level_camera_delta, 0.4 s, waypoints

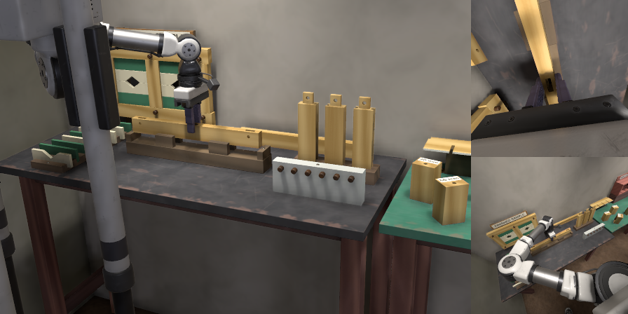R -140 531 1578, 0 100 0, -44 0 -90, 23. Base. Camera 630, -2 37 93, 100 4 0

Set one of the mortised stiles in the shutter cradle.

R500508500500500500477 B500500500
